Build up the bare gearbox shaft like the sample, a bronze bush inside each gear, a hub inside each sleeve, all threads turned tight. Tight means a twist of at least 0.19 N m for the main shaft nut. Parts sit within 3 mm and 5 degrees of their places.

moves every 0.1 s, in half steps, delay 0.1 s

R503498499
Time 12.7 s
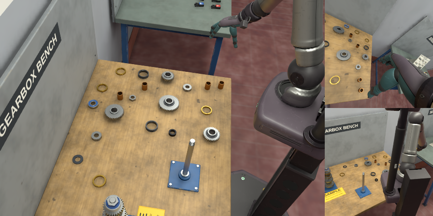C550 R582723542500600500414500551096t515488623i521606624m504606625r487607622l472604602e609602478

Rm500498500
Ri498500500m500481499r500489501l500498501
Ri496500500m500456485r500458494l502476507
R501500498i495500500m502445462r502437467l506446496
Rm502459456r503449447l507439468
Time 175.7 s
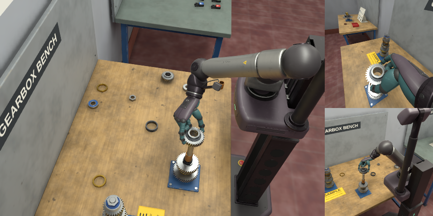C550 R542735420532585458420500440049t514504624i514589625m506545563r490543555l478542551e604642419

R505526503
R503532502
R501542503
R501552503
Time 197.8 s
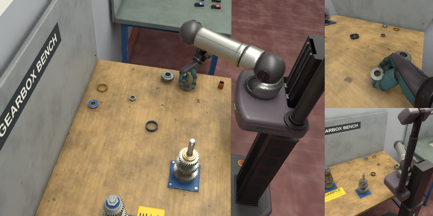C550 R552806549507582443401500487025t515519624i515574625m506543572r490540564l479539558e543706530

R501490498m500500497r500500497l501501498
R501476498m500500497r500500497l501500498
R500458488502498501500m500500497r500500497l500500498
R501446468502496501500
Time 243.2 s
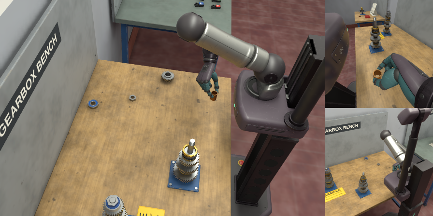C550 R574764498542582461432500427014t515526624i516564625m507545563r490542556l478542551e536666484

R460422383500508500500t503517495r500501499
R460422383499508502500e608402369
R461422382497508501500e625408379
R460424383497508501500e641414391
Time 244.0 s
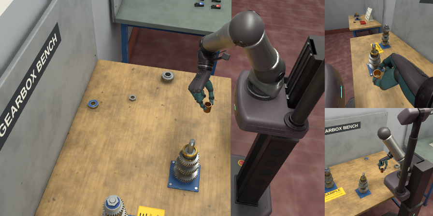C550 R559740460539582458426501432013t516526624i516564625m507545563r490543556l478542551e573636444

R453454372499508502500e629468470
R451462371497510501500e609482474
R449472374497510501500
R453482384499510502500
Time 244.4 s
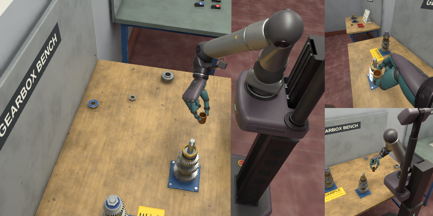C550 R551732439537582457424500435013t516526624i516564625m507545563r490543556l478542551e595630438

R461496405
R473508433500506500500
R486516461500504500500
hold
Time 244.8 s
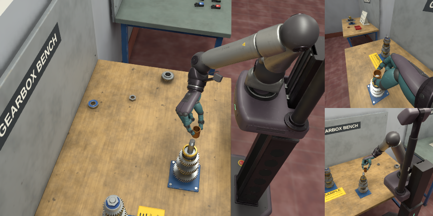C550 R544731422535582455421500439013t516526624i516564625m507545563r490543556l478542551e602631434

R498506496
hold
hold
hold
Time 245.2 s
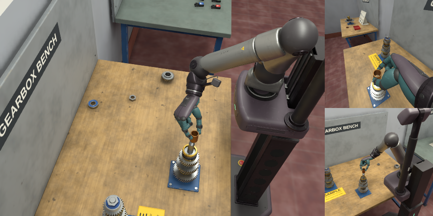C550 R543732419535582454420500440013t516526624i516564625m507545563r490543556l478542551e601632432

hold
R501498505
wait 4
R501500503500500504500
R499504502500500507500
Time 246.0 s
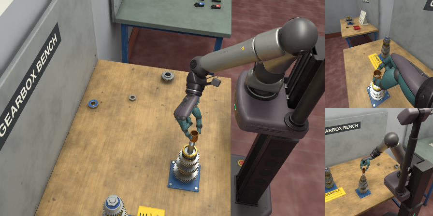C550 R543732420535582454420500440013t516526624i516564625m507545563r490543556l478542551e601632432

R500512500t501516496e496510486
R502518501500500504500e491516481
R502526501e482520475
R501532503
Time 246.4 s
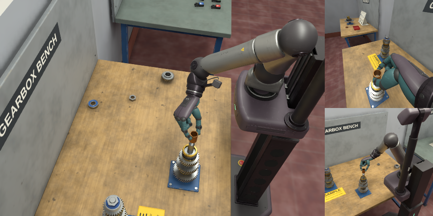C550 R542734420532583455420498439014t515526624i516564625m507545563r490543556l478542551e601633431

R501542503
R501552503
R502562501
R502568501e446554458
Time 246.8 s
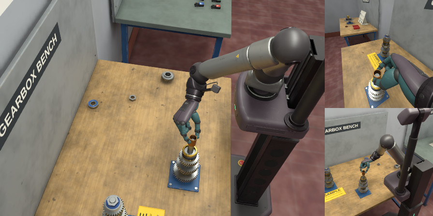C550 R542740420532583454420497439014t515526624i516564625m507545563r490543556l478542551e595637427

R501562503
R502548504
R502528504
hold
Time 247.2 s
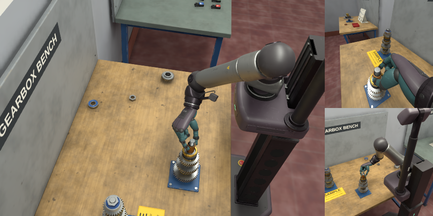C550 R542751420532583454420497439014t515526624i516563625m507545563r490543556l478542551e587645421

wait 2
R502502501t501513497i502487496
R501500503t500504499i500495499
R496484511t500499500i500501500
R488462521t500497500i500503500
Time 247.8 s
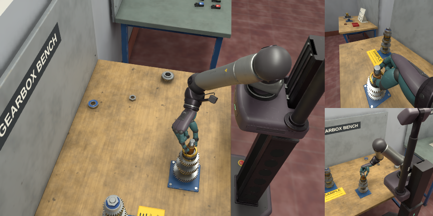C550 R542752420532583454420497440014t516525624i516564626m507545563r490543556l478542551e586647420

R481444533t500495500i500505500e513466529
R478436541t500483500i500519500m500499505r500498504l500498504e514464531
R479450555500504500500t500474500i500528500m500499506r500499503l500499503e497476528
R483472571500506500500t500479500i500524499m500500506r500498507l501498506e473490526
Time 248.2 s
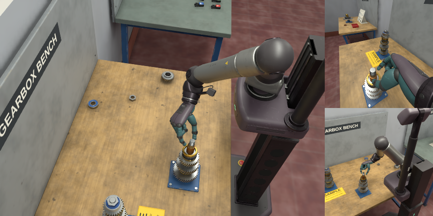C550 R540746424532583454420497440025t516518624i515572626m507545564r490542556l478541551e587642424

R487498597502508501500m499500506r500499504l501499503e439508524
R489514617500510500500m499499505e410524530
R491528632500510500500r500500502l500500502e387538538
R493536638501510498500m500500502r500500502e375550549
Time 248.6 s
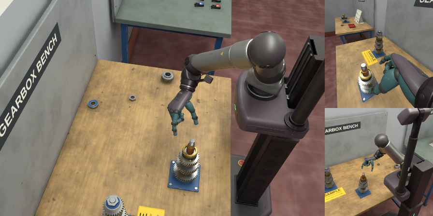C550 R537743437530583453418497443057t515497624i515596625m506544572r490540562l478539556e580642429

R494540640501510498500r500500502e373556562
R495542639501512498500r500500502l501500502e376560573
R495544639502514501500r500500502e382564586
R495546639502516501500e391566594
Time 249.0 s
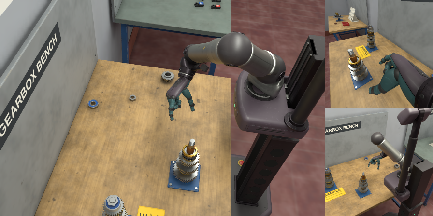C550 R535749459527583452415498448058t515497624i515596625m506544574r490540565l478539558e560651438

R489546636502522501500e404564599
R486544634503528499500e419560601
R484542632503528499500e432558604
R483542634503526499500e440560609
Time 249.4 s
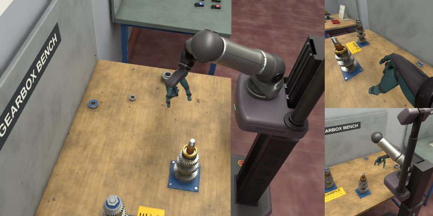C550 R533757481522584450409498458058t515497624i515596625m506544574r490540566l479539560e543661454

R487542636501520498500e450558617
R488544637500516500500e465538633
R490544638502512501500e477536637
R490544638502512501500e484540632
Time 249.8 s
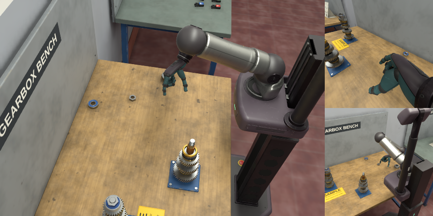C550 R530764502516584448405499470058t515497624i515596625m506544574r490540566l479539560e535670472

R490544638503510499500e489554621
R491544637502510501500e494562615
R492546635502510501500e500566609
R492546635502510501500
